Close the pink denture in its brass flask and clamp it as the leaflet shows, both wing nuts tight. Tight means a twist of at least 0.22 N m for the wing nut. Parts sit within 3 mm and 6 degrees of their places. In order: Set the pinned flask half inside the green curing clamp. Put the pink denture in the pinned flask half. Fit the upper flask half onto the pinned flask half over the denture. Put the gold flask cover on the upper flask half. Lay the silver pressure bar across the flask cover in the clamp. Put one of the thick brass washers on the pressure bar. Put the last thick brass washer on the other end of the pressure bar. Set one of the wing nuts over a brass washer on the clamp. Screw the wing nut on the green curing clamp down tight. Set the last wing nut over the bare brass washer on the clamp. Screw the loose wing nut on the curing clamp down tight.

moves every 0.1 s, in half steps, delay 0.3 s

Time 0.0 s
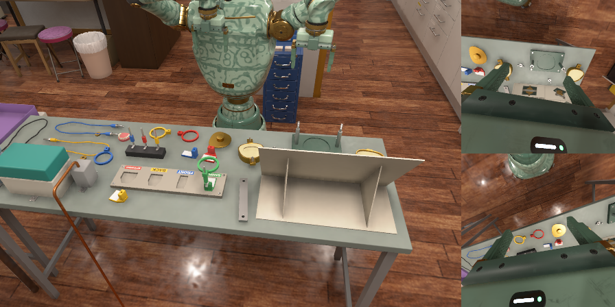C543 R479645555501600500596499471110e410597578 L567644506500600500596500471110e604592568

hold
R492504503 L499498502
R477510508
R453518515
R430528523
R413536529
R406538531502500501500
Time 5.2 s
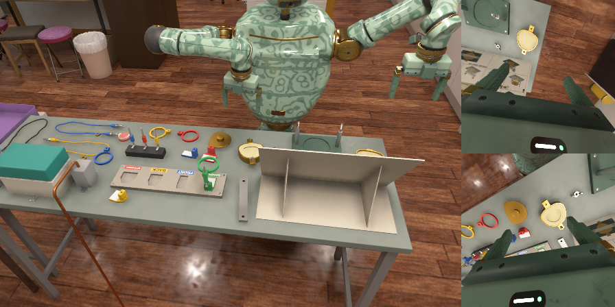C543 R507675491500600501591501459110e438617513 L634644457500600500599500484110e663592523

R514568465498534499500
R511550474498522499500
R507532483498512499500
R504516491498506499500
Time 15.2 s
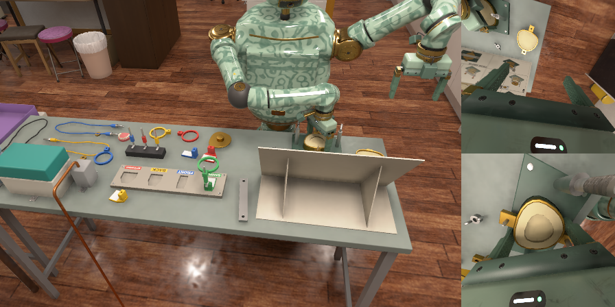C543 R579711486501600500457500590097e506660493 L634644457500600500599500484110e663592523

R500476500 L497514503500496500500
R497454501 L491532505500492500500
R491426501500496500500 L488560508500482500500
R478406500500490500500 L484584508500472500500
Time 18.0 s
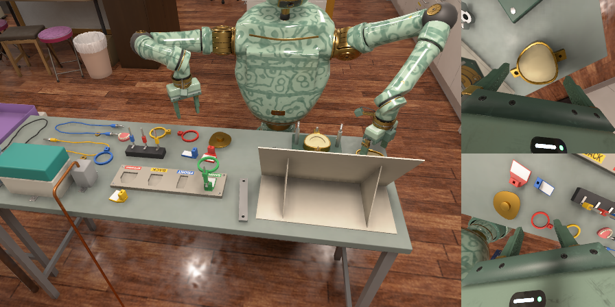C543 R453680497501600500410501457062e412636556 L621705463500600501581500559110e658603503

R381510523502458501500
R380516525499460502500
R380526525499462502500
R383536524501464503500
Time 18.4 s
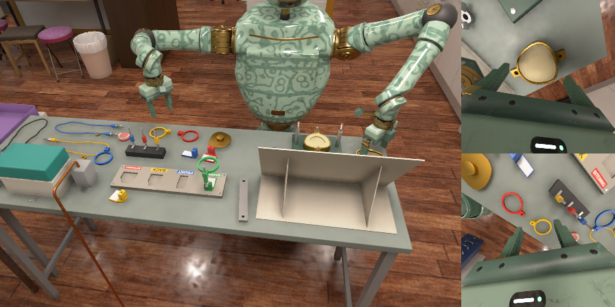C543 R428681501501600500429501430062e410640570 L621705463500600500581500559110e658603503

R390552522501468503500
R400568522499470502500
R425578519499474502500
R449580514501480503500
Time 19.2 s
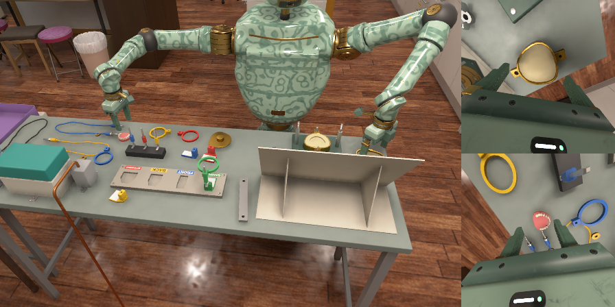C543 R387701509501600500469500405062e411643577 L621705463500600500581500559110e658603503

hold
hold
hold
R496504498 L499508502497500501500
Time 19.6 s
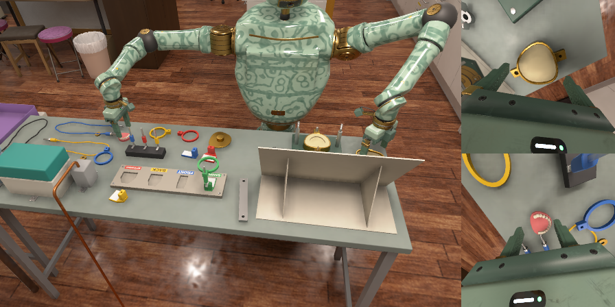C543 R385708509500600500472500404062e411643577 L621705463500600500581500559110e658603503

R491510494 L499516502
R491518494 L500526500
R495524496 L500532500
R496524498 L502530501
R499518502 L500524500
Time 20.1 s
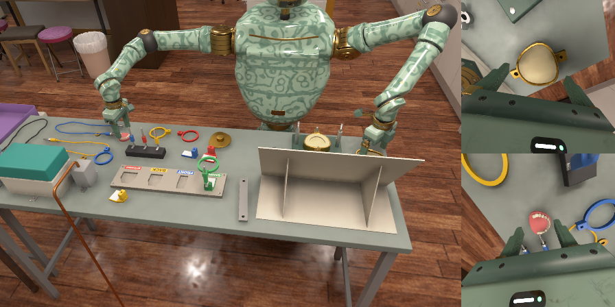C543 R384709509500600500472500404062e411643576 L621707463500600499581501559110e658604502

R501512503 L500516500
R500508500 L500510500
hold
hold
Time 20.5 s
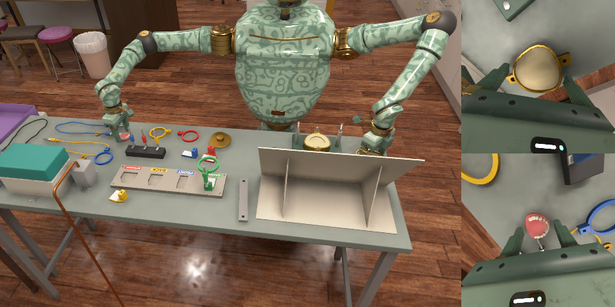C543 R383714508500600500472500404062e411644574 L621714463500600500581500559110e657607499

R502498501500500500482 L499500502500498500460
L499500502500498500460
L501500503500500500460
L502498501500500500490
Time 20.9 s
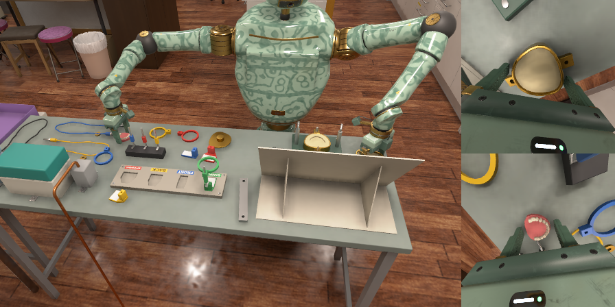C543 R383716508500600500472500404062e411644574 L621715463500600499581501559110e657608498

L502498501500500500490
L500498500500500500490
hold
R500500500500500500496
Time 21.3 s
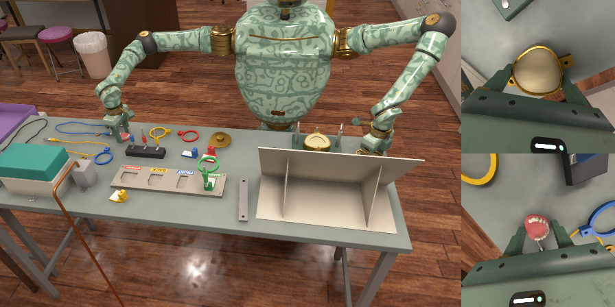C543 R383716508500600500472500404046e411644574 L621715463500600499580500559096e657607498

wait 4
L499498502
L499496502
hold
hold
R502478501 L499482502
R504454500 L501466503
R518426499500504500500 L502442505
R535410495502510501500 L501422507500506500500
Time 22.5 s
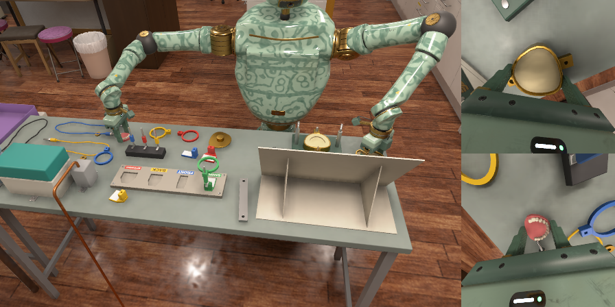C543 R384716508500600500472500404047e411644574 L621715463500600500580500559096e657607498

R560408490502520501500 L501422507500528500500
R581418486500528500500 L503436508500552500500
R597432483500534500500 L504450506500564500500
R606444483501536498500 L502456505500566500500e530516527
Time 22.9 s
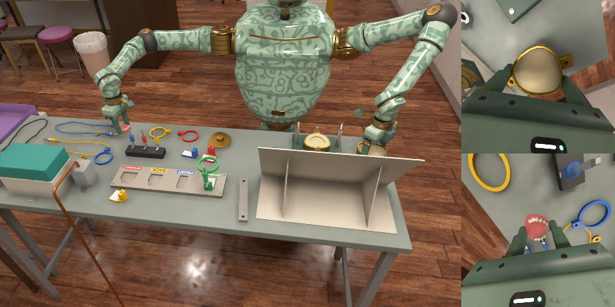C543 R387701507500600500469500405047e411642576 L621704463500600499581501558096e659602504

R610458480501540498500 L500458506500566500500
R614466479501542498500 L501460507500568500500
R615472482501544498500 L501462507502566501500
R615478482500548500500 L501462507502566501500
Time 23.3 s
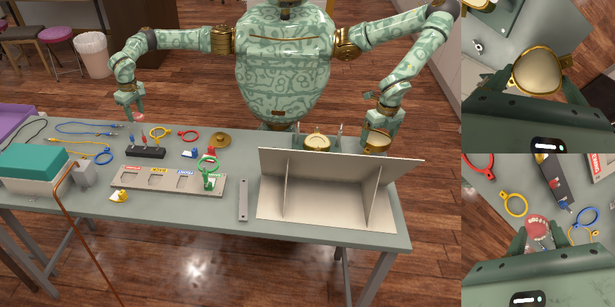C543 R407686504499600500447499415047e411641576 L622693465499600499598501518096e665602512

R617482483500550500500e500486442 L502458505500566500500
R614486484501550498500e503480434 L502458505500564500500
R616486485501552498500 L501460507500556500500
R614486484500552500500 L501464507501546498500
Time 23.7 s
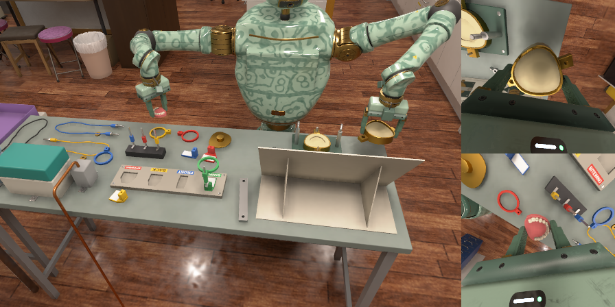C543 R431680500499600500422499437047e410640568 L622685466499600500595501468096e669605516

R614486486500554500500 L501470507500532500500
R614488486500554500500 L500476504500520500500
R615486488498554499500 L501486503500510500500
R615486488498556499500
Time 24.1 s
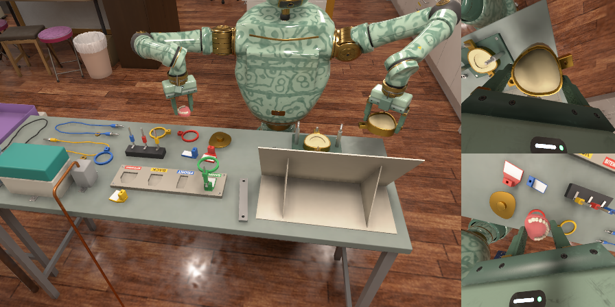C543 R456677496499600500405499470047e412636552 L622677467499600500573501432096e671606518

R613488488501556498500
R613488488501556498500
R614488490500556500500
R614486490498554499500
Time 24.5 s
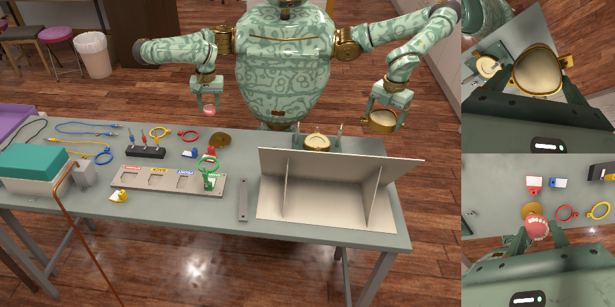C543 R480674493499600500401499511047e420635530 L623674468500600500566501425096e672606519

R616486491498554499500
R615488493499554497500
R615488493499554497500
R615490493498554499500
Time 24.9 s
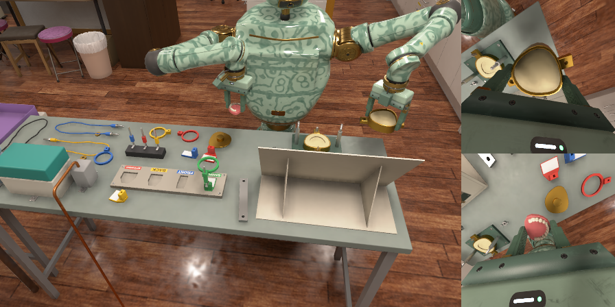C543 R504671490500600501413499549047e437635509 L623674468500600500566501425096e671606519

R619496494498552499500
R619502494498550499500
R617510493499548497500
R614520495499546497500
